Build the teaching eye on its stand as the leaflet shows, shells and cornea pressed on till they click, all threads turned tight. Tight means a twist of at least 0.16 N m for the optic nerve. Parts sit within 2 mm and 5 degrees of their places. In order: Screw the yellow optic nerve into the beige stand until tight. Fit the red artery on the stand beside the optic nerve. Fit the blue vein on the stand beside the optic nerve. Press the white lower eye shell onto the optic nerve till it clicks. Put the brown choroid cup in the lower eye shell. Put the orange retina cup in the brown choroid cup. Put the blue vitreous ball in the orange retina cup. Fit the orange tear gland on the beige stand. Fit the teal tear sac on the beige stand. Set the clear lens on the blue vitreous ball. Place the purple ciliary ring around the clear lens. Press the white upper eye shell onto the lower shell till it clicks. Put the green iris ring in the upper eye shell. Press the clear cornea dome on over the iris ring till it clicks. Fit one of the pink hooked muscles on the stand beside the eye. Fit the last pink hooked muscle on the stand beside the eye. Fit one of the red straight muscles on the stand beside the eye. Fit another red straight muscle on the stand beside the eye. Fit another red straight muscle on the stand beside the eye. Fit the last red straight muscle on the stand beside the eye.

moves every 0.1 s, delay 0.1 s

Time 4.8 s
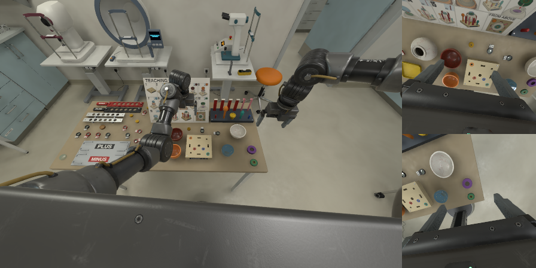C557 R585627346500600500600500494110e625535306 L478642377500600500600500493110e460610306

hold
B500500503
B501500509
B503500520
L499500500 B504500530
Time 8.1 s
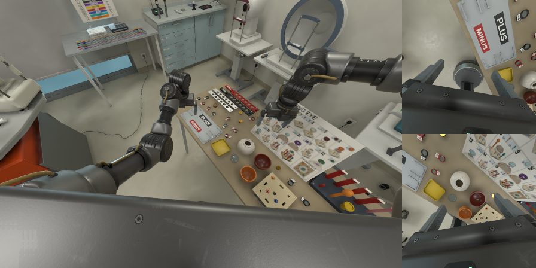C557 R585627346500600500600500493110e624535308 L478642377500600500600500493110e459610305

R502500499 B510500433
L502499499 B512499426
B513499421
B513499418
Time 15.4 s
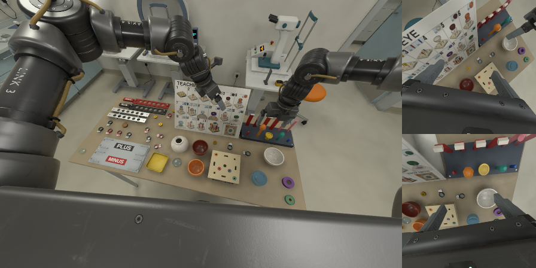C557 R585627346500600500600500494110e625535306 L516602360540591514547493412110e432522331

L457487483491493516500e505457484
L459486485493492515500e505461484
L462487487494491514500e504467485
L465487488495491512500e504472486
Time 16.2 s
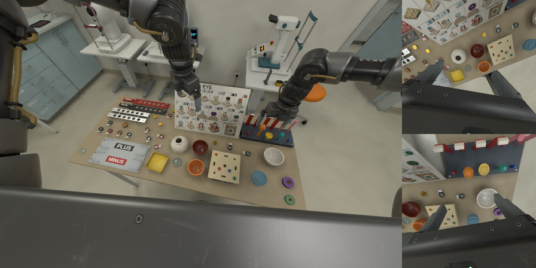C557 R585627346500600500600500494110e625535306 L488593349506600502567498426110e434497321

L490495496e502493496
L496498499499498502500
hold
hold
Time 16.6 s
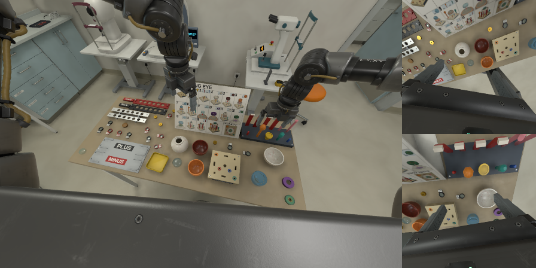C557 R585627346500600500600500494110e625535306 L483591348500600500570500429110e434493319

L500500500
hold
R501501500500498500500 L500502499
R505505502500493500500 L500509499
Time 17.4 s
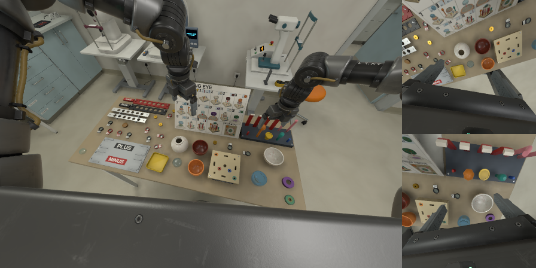C557 R588631347500600500598500521110e625536306 L484601348500600500571500429110e434499322

R507509504500449500500 L499565500501501500500
R508508502500449500500 L499566499
R508507501501450500500e499496500 L500563499
R508507501501449500500e498494501 L501557499e499555513
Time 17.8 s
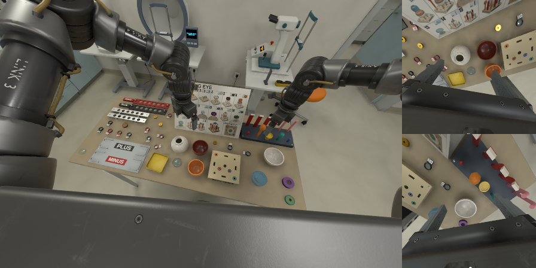C557 R591634348500600500565500576110e625536306 L483626348500600500570500429110e436517330

R507507501500449500500 L500547499e498546509
R507507501500450500500e501503500 L499531500e497531505
R507507501500450500500e504507499 L499518501e501513501
R509506501500450500500e504507498 Le498507501
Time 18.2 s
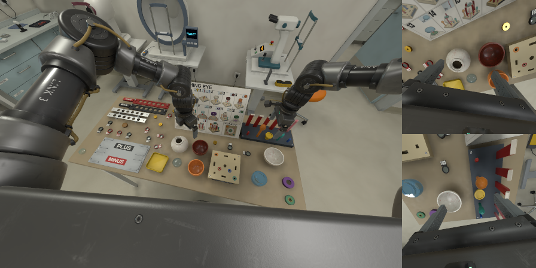C557 R594637348500600500503500600110e625535306 L484642347500600500570500429110e437534333

R509506502500449500500e502505499 L501502499
R509505504500449500500e502503499
R508504505501449500460e502505499
R507503507501449500460
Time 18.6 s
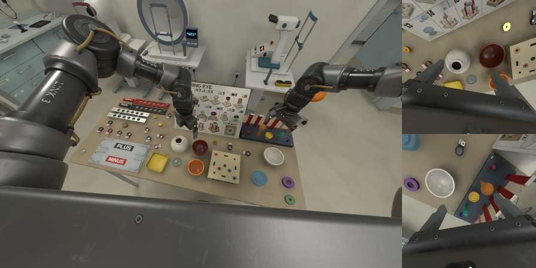C557 R597639350500600500441500580110e625537306 L483643348500600500570501429110e436536334

R508504507500450500460e498504502
R507505507500450500460e498504502
R506506506500450500461e498506502
R506508506501450500500e499507501
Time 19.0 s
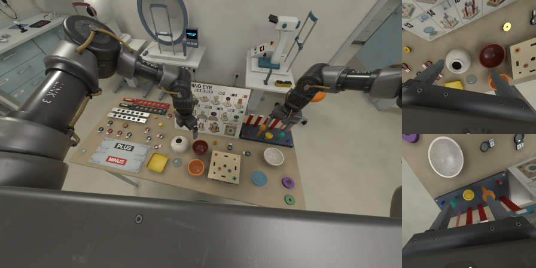C557 R600641352500600500404500527072e625539306 L484643348500600500570501429110e437536334

R505512506500451500500e496508503 Le501496500
R506517506500458500500e497514504
R505522505500468500500e495516505
R505530504501482500500e495521505
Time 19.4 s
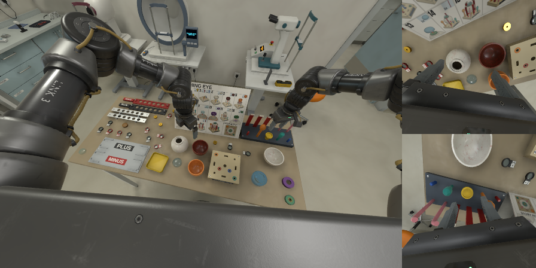C557 R602646355500600500405500467054e624542307 L483643348500600500570501429110e437535334

R503533504e493523506
R502527502
R500518500
R499507500
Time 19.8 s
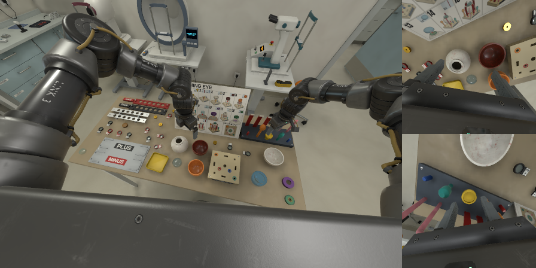C557 R604657356500600500409500458054e621550309 L483643348500600500570501429110e437535334

hold
R500500500
hold
hold
hold
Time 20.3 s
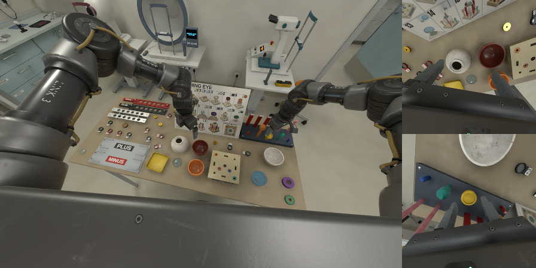C557 R603659356500600500409500458054e621552309 L483643348500600500570501429110e437535334

R500508499
R500517499499500499500
R500522499
R500519501500500500479 L500500500
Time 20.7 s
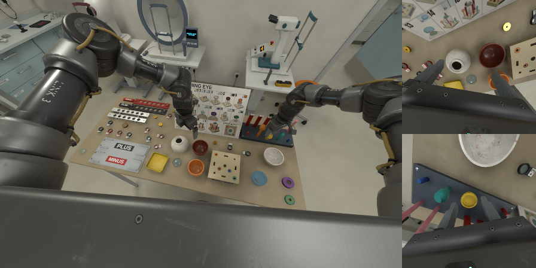C557 R603663356500600500409500458054e620554310 L483643348500600500570501429110e437535334

R500512500
hold
hold
R500498500
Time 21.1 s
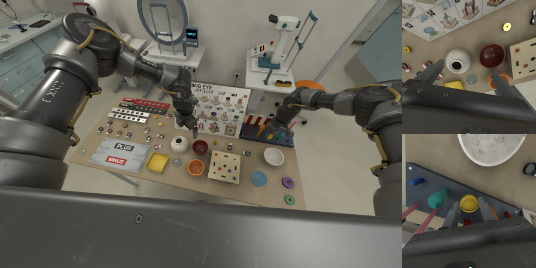C557 R603667356500600500409500458041e618558310 L483643348500600500570501429110e437535334

R500491500
R499481500
R497465498500495500490
R494453494500488500500
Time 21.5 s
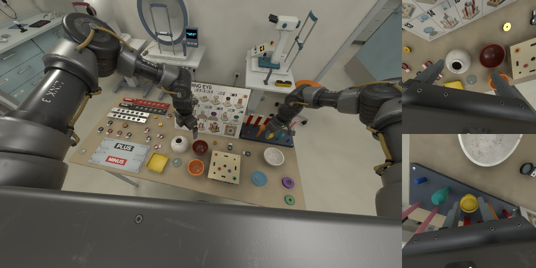C557 R603662356500600500409500458041e619555309 L483643348500600500570500429110e437535333

R486452487499479500500e513468493
R477461480499470500500e512475492
R469477474499461500500e505481496
R465490471499454500500
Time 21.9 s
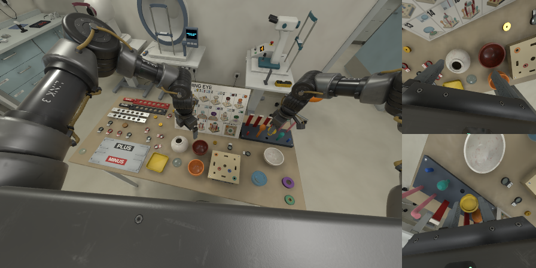C557 R597646351500600500426500432041e624544307 L484643348500600500570501429110e437535334

R461499472499451500500
R460504473500451500500e491500507
R459506474500451500500e488505509
R459507475499451501500e484508511
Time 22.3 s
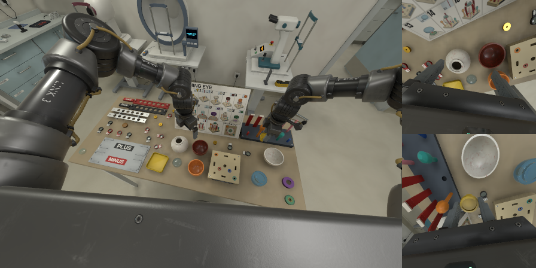C557 R583646340501600500481500402041e622540308 L484643348500600500570500429110e437536334

R458506477499451501500e478505514
R457506478499451500500e473500517
R457507478500451500500
R457506479500451500500
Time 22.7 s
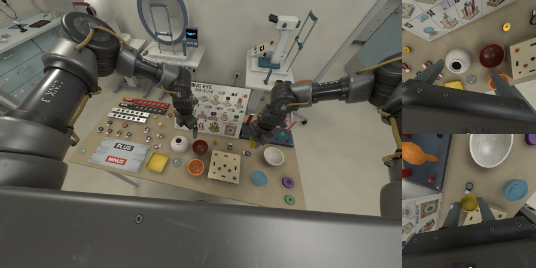C557 R567648331501600500544499410041e614542313 L483643348500600500570501429110e437535334

R457507478500451501500
R457507477500451501500
R454510473499453500500
R452512470499458500500
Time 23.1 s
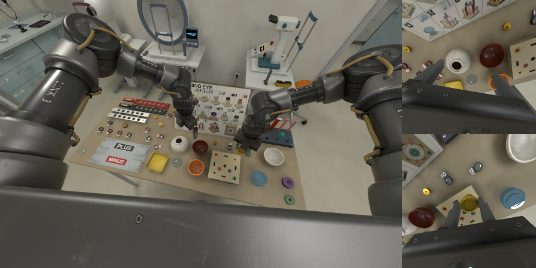C557 R551651322500600500589500455041e601544319 L483643348500600500570501429110e437536334

R455515471500469500500e450513513
R464517476500481501500
R478517484
R490513492500497500500
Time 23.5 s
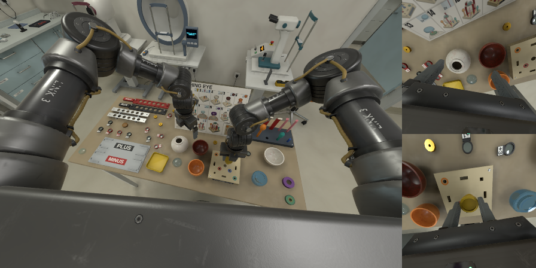C557 R536657312500600499600500491041e584548324 L484643348500600500570500429110e438535334

R498508498
hold
hold
hold
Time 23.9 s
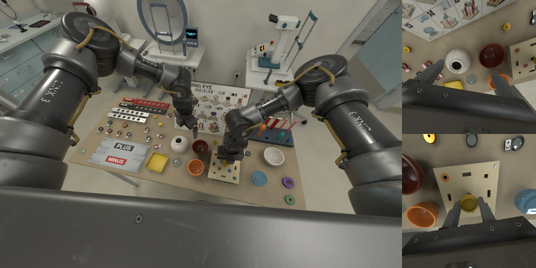C557 R534660311500600500600500493041e579552325 L483643348500600500570501429110e437535334

hold
R501501500
R501503501
R501505501
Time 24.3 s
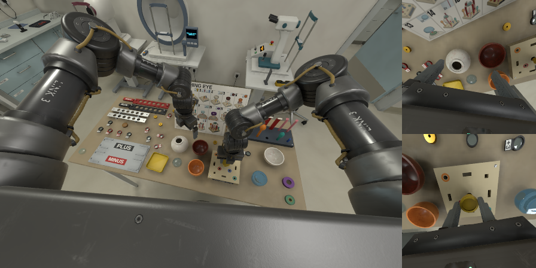C557 R534660311500600500600500493041e580552325 L484643348500600500570500429110e437535334

R500506500
R500506499
R500505500
R500505500
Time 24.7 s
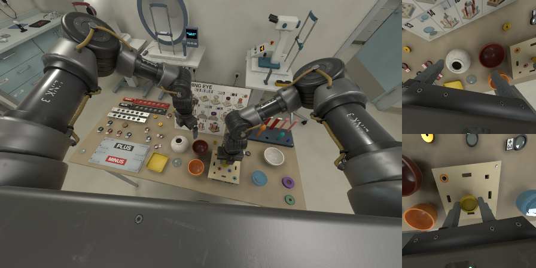C557 R534662311500600500600500493041e580553325 L484643348500600500570500429110e437535334

R500504500
hold
hold
R500501501500514500500
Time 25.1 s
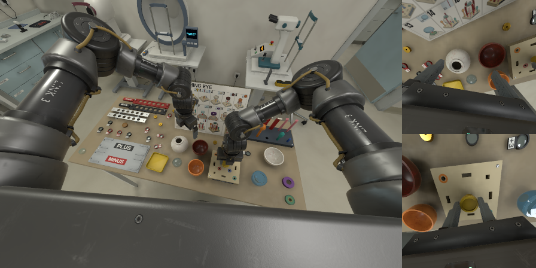C557 R534663311500600500600500493041e580555325 L483643348500600500570501429110e437535334

R501501501500531500500
R501501500500549500500
R501501500501559500500
R501501500501566500500
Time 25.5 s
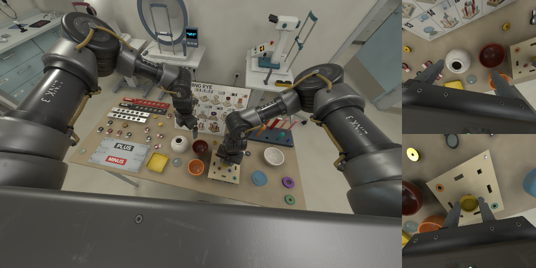C557 R534663311500600499587500451041e581557324 L484643348500600500570501429110e437535334

R501501500500567500500e508510497
R501501499500568500500
R501501499500568500500
R501501499500567500500
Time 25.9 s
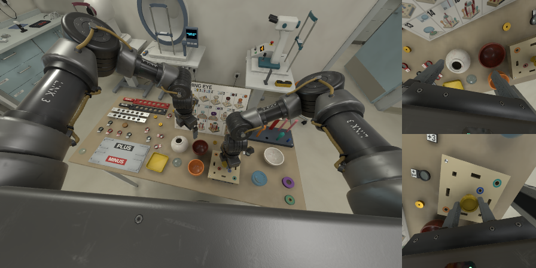C557 R535663311500600500519500402041e585561323 L484643348500600500570501429110e437535334

R500501499500567500500
R500501499500568500500
R500501499500568500500e503509497
R500501499500568500500
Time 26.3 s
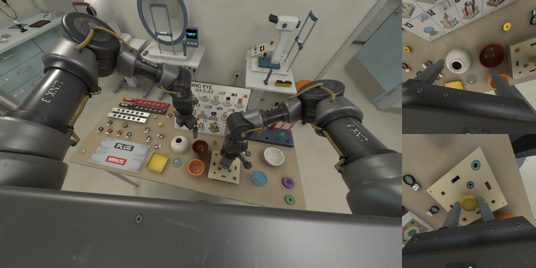C557 R534663310499600500437500422041e587566321 L484643348500600500570500429110e437535334

R499501499500568500500
R499501500500567500500
R499501500500567500500e498502500
R499501500500567500500e497498501
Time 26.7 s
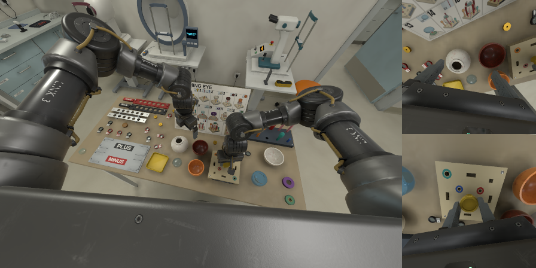C557 R534663310500600500400500500041e589569320 L484643348500600500570500429110e437535334

R499501500500567500500
R499501500500567500500e498501500
R499501501499567500500e497499501
R499501501499567500500
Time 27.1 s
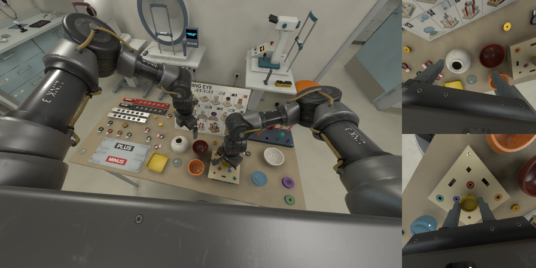C557 R534664310500600501436500577041e588570320 L484643348500600500570500429110e437535334

R499501501500567500500e500504499
R500501501500567500500e498498501
R500501501500565500500
R500501501500557500500
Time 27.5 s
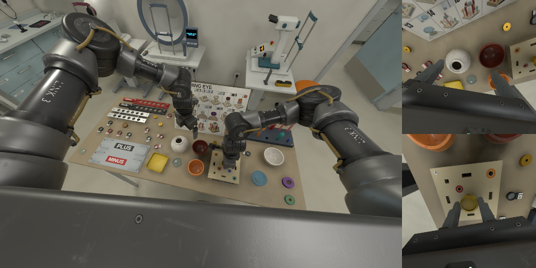C557 R533664311500600500518500598041e587569321 L484643348500600500570501429110e437535334

R500501501500546500510e503505498
R500501501500527500509
R500501500500512500500
hold
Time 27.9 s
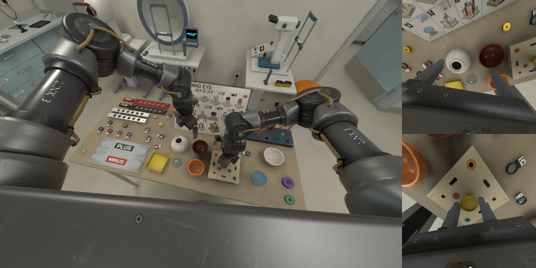C557 R534664311501600500565500576050e587570320 L483643348500600500570501429110e437535334

R500500500500498500500
R500500500500486500500
R500499499500471500500
R499499499500454500500
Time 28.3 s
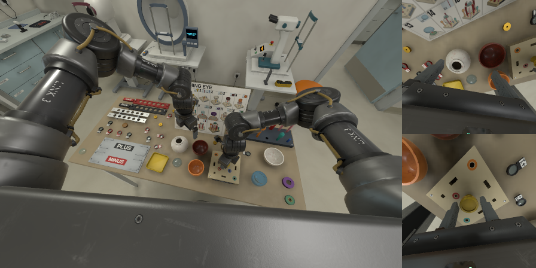C557 R534664311501600500558500581050e588570320 L484643348500600500570500429110e437535334

R499499499500444501500e497490503
R500500499500438501500
R501500499500437500500
R501500499500437500500
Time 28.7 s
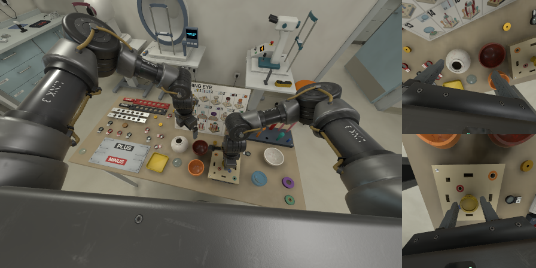C557 R534664311500600500489500599050e587567321 L484643348500600500570500429110e437535334

R500499499500436500500e494488504
R501500499500437500500
R501499500500436500500
R501500500500436500500
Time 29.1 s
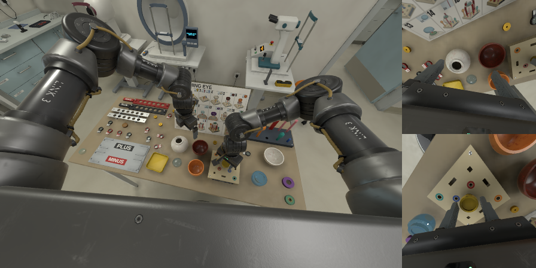C557 R534664310500600500419500559050e585563322 L484643348500600500570501429110e437535334

R501499500500437500500e493488503
R501500500500437500500
R500499500500436500500
R500500500500436500500
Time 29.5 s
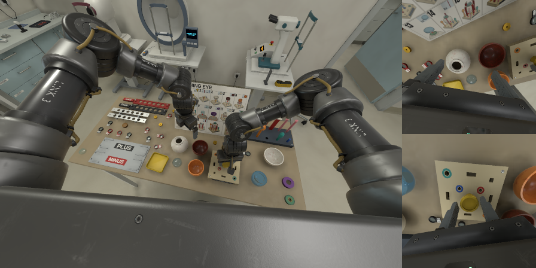C557 R534664310500600500402500479050e583560323 L483643348500600500570501429110e437535334

R500500500500436500500e499497501
R500500500500437500500
R500500501500437500500
R500499501500437500500e502500500
